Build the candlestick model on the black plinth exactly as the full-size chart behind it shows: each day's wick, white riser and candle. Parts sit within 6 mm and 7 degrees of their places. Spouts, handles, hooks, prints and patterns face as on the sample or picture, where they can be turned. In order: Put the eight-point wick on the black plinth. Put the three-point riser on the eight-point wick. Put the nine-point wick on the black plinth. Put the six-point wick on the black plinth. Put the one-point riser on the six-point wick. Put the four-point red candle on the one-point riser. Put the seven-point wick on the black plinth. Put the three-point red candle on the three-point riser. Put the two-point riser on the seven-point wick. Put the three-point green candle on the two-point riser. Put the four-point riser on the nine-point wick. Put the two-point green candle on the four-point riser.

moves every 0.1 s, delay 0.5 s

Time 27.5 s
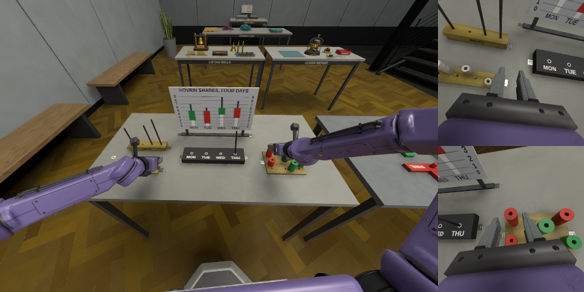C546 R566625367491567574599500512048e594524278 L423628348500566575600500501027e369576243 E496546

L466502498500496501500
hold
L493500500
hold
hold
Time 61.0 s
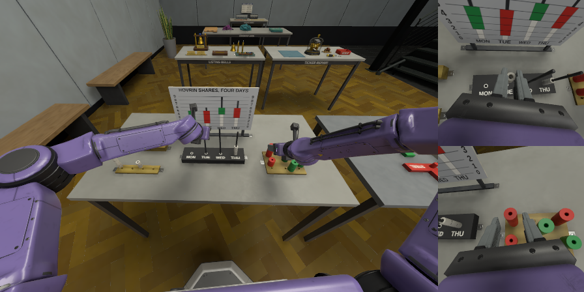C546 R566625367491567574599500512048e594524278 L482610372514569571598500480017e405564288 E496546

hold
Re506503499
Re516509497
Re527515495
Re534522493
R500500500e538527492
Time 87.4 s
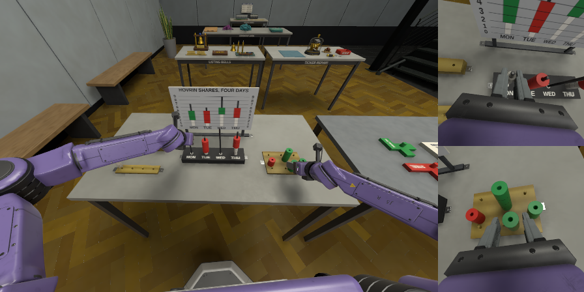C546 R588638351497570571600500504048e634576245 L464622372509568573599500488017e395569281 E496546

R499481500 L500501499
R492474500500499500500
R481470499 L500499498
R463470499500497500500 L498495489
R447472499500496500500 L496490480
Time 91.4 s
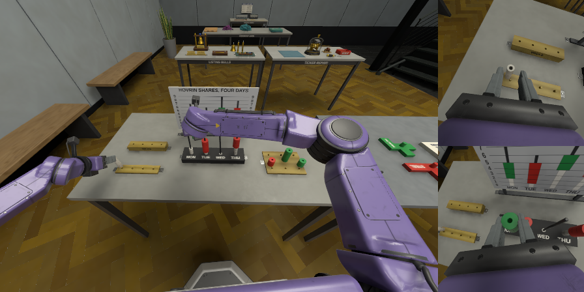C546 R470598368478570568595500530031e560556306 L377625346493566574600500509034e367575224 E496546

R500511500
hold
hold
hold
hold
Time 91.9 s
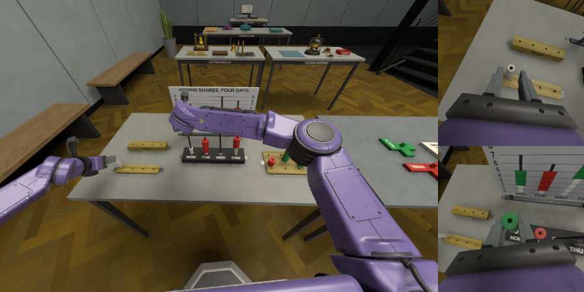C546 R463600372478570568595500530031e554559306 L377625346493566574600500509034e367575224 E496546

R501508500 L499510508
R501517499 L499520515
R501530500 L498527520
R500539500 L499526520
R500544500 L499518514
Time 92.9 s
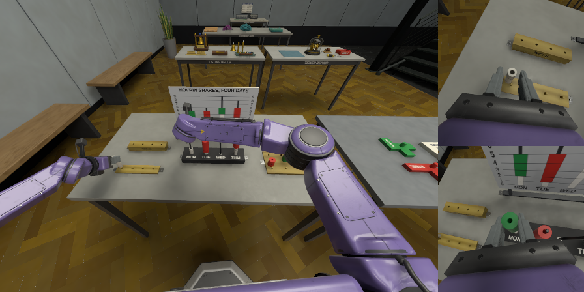C546 R463613372479570568595500530031e554565307 L377633352493567574600500509034e367574231 E496546

L500490500
L502481500
L510472500501501500500
R501499498 L521467501501502500500
R504494489 L539466502500504500500
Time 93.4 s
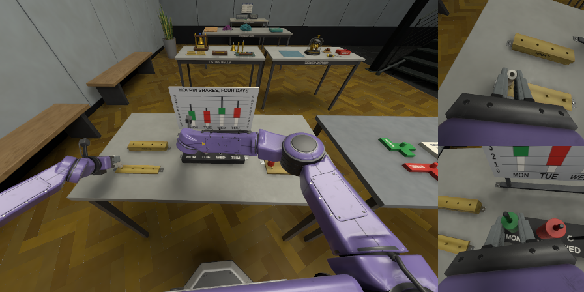C546 R463624372478570568595500530045e553570307 L376634353493567574600500509017e367574232 E496546

R508489478 L554467502500505501500
R515484466 L567470503500507501500
R523481458500501500500 L573472503500507500500
R533481455500502500500 L575475503500507500500e505492528
R543484456500503500500 L575476503500507500500
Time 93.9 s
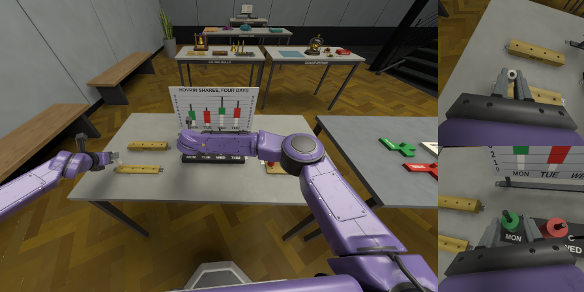C546 R463624371479570568595500530048e553570307 L381624353495566575600500508017e367573231 E496546

R555489463500504500500 L576478502500507500500
R565495471500505500500 L576477502500508500500
R573501480500505500500 L577477503500508500500
R577505486500505500500 L576476503500508500500
R579509491499506500500 L576477503500507500500
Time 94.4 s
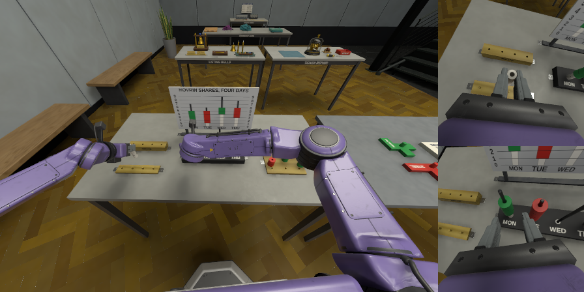C546 R472618357479570569596500529048e565562307 L408614355501566575600500499017e369570240 E496546

R579511495499506499500 L576477503500507500500
R579512497500506499500 L576477502500507500500e530483544
R579512499500506499500 L576477502500507500500
R579513500500506500500 L576477502500508500500
R578513500500506500500 L575477503500507500500
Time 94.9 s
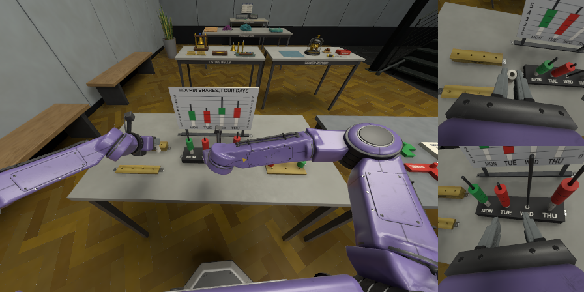C546 R499618349483569570597500523048e589559301 L437605357508566574599500489017e374564255 E496546

R578513501500506500500 L574477502500507500500
R578513501500505500500 L572477502501507499500
R578513501500505500500 L563481501501506499500
R578513500500505500500 L551485501500505499500
R577513500501506500500 L532490501
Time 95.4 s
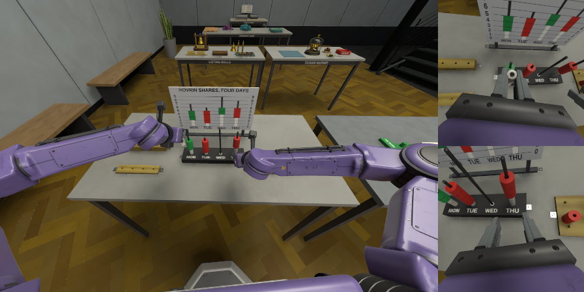C546 R529622349488569571599500516048e613563286 L466596358515567573598501480017e387556272 E496546

R577513501501506500500 L516494500500502500500
R577513501501506499500
R577513501500506499500
R577513501500505500500
R575513501500505500500 L500500500
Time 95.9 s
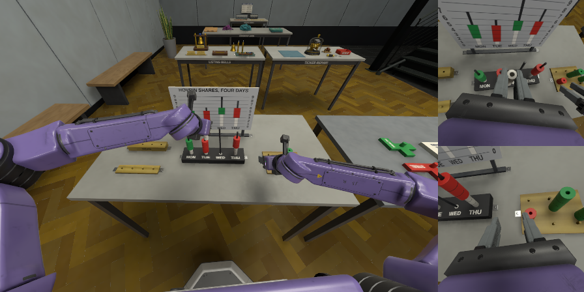C546 R558627350493569572600500509048e629570263 L489589359521567572596500473017e402551283 E496546

R565511501500505500500e503508466
R552508500e501504476
R533505500
R518502500
hold
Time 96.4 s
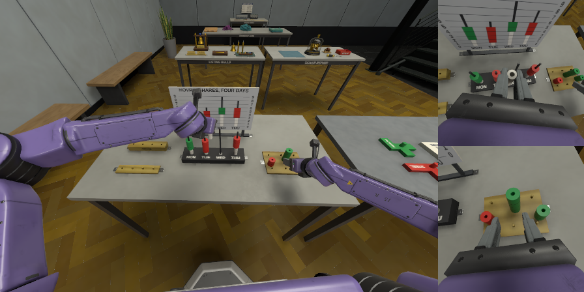C546 R588632351498569573600500502048e634577242 L490589359521566572596500472017e403551283 E496546

L500500500
hold
hold
L505492506
L511485513
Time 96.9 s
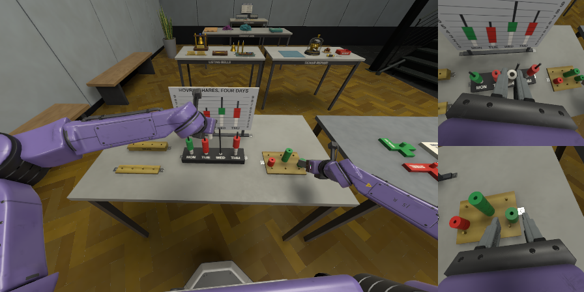C546 R602635351501569573600500499048e635579236 L490589359521566572596500472017e403551283 E496546

L520479524
L526480531
L526489530
L521499525
L513507516
L506511508
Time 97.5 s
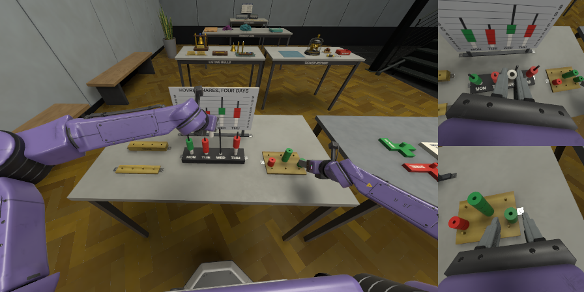C546 R602635351501569573600500499048e635579236 L493586363521567572596500472017e407550285 E496546

L502514503
L500514501
L500510500
L500506500
hold
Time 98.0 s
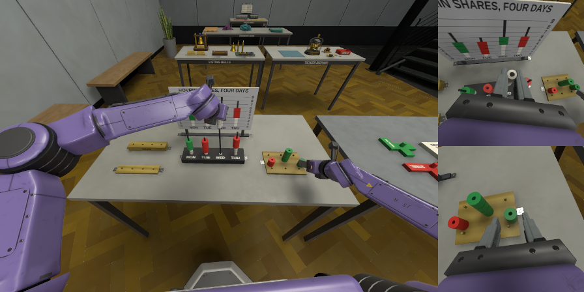C546 R602635351501569573600500499048e634579236 L500585372521567572596500472017e416550289 E496546

hold
hold
R500508508 L502509500
R500516515 L504521500
R500521521 L505538500
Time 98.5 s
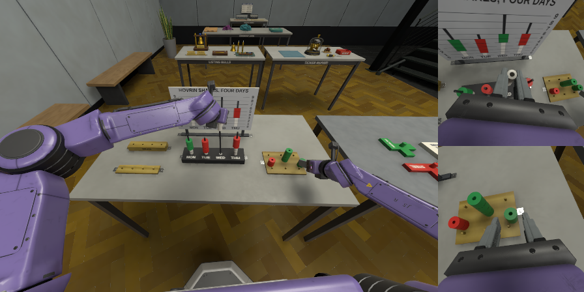C546 R602635351501569573600500499048e635579236 L500588372521566572596500472017e416552290 E496546

R500521520 L504552501
R500514515 L502563500
R499507507501500500472 L500568499
L500569498
R500499500 L500566499
R500499500 L500556499
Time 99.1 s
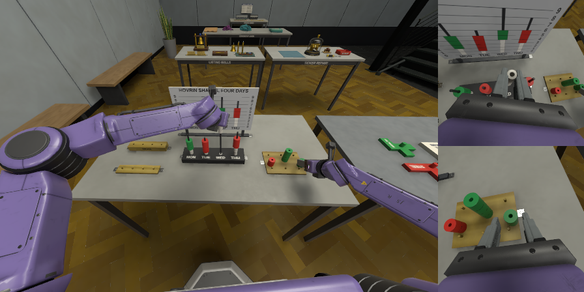C546 R602639356501569573600500499048e634577243 L501595372521566572596500472017e417555291 E496546

R500497501 L500542500
R500490500 L500525499
R499481499 L500512499500500500517
R494471496
R486466493500499500500
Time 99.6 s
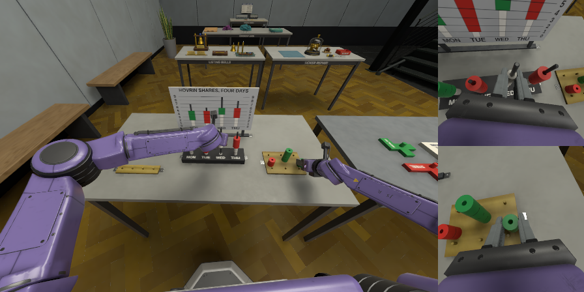C546 R602641358501568573600500499031e634577246 L502620372521566572596500472017e418567294 E496546

R473467490500498500500
R461471489500497500500 L499499498
R448474491500495500500 L496495489e490500497
R438474496500494500500 L492490479e482496494
R431474500500493500500 L485485468500499500500e473489490
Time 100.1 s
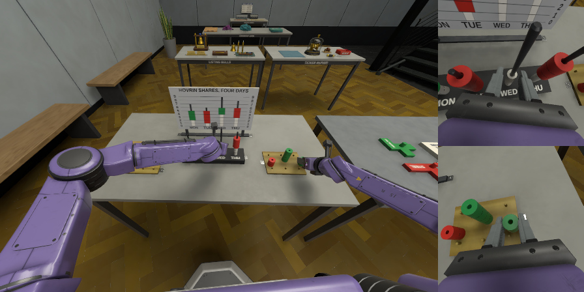C546 R601636358501568573600500499031e634577243 L502629372521566572596500472034e419571294 E496546

R427473503500493500500 L478484462
R426473505500493500500 L470487465500497500500
R425473506500493500500 L463492473500496500500
R426473508500493500500 L451495484499494500500
R426473509500493500500e471476556 L439498494499492500500
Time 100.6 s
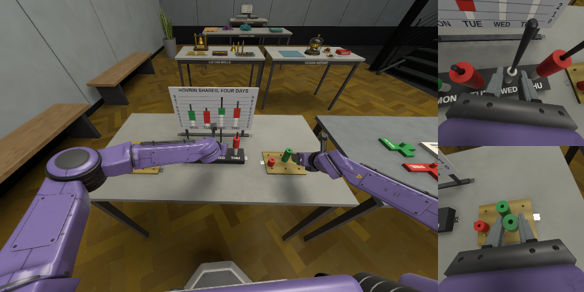C546 R584625354497568573600500504031e633575248 L501628368521567572596500472034e415570293 E496546

R426473509500493500500 L429498501499490500500
R426472508500493500500 L424498504499490500500
R425473508500493500500 L422498506499489500500
R426472508500493500500 L421498508499490500500
R427473508500493500500 L421497509499489500500
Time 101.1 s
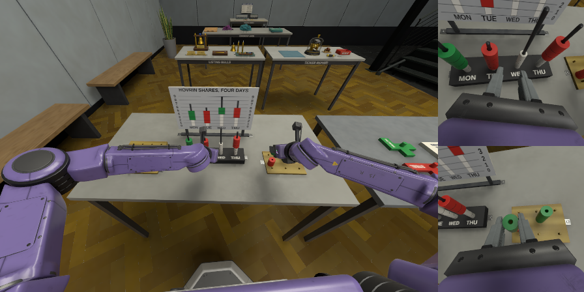C546 R556614356491568572599500513031e626566268 L488623357518566573597500476034e401565286 E496546

R430474508500493501500 L421498510499490500500
R439477507500494501500 L422498510499489500500
R451482505 L425498509499490501500
R469488503500497500500 L435498508499491501500
L448498506500493501500
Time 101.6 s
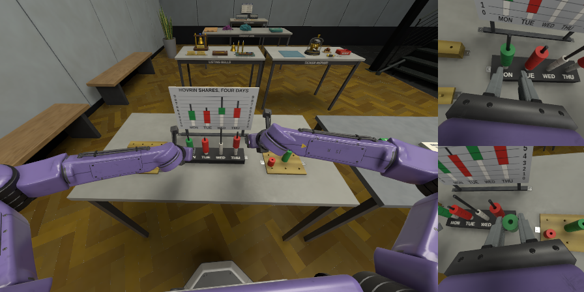C546 R528604360485569571598499522031e610556287 L459622359508567574599500489034e385565272 E496546

L467499504500495500500
R499499500 L483499502
hold
hold
hold
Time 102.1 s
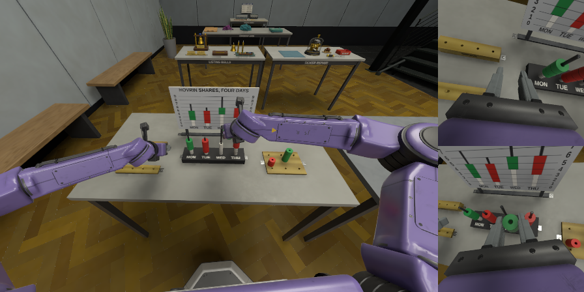C546 R508597362480569570596500528031e597551295 L431622362498568573600500502034e377566260 E496546

hold
R497492506
R494485512
R489479521
R486480526
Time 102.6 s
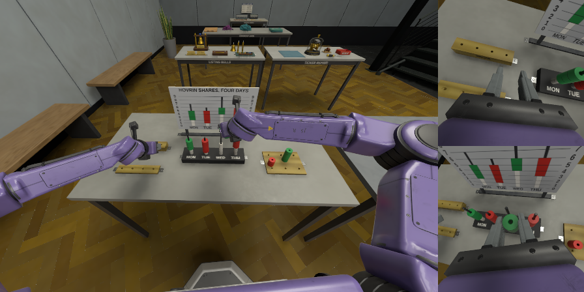C546 R507596362479569570596500529031e597551295 L424622363496568573600500505034e375567258 E496546

R486489525501500501500
R489500520
R494509512
R498512506
R499513502
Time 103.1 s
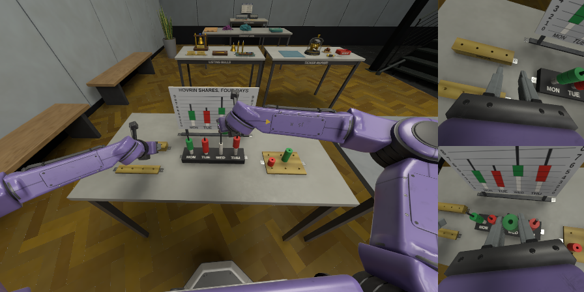C546 R504591367480569569596500528031e593550297 L424622363496568573600500505034e375567258 E496546

R500513500
hold
R500505500
R500502500
hold
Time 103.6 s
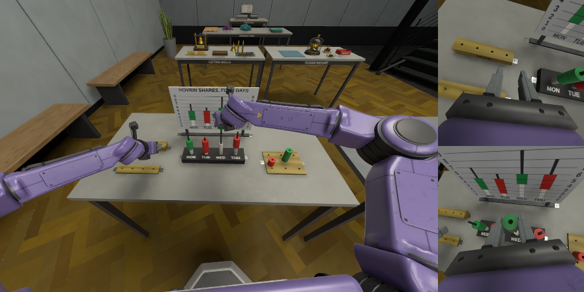C546 R501593372479568570596500528031e589551299 L424622363496568573600500505034e375567258 E496546

hold
hold
R499508500
R499516500
R499529499
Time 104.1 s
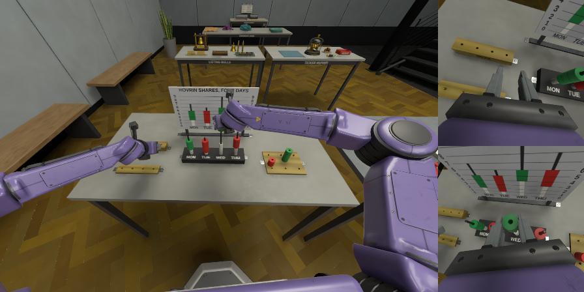C546 R501596372479568570596500528031e589552299 L424622363496568573600500505034e375567258 E496546

R499538499
R500544499
R500546500
R500539500e499521505
R500530500
R500518499
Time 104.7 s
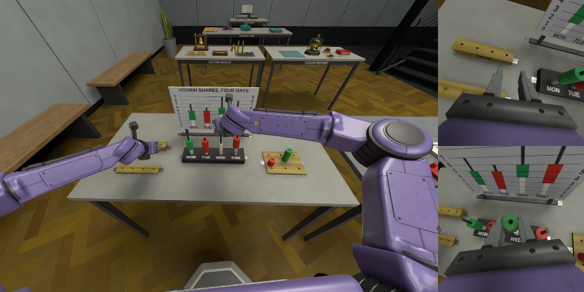C546 R501603372479568570596500528031e589555300 L424622363496568573600500505034e375567258 E496546

R500509499500500500517
hold
hold
hold
hold
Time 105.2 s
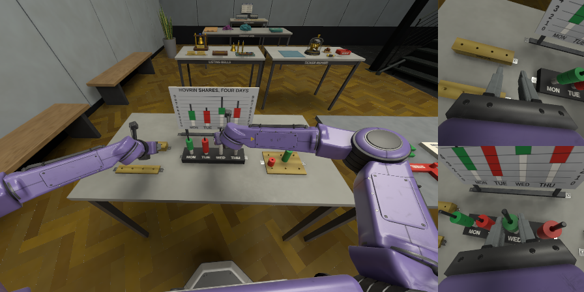C546 R501617372479568570596500528031e588562302 L424622363496568573600500505034e375567258 E496546

hold
hold
R503494490
R507490480
R511487470
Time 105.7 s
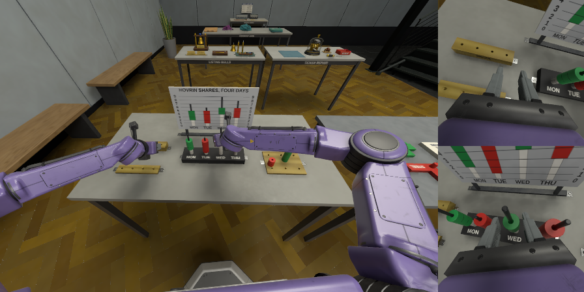C546 R501618372479568570596500528048e588562302 L424622363496568573600500505034e375567258 E496546

R516489465
R527498462
R538508460
R547517459
R551522459
R547521464
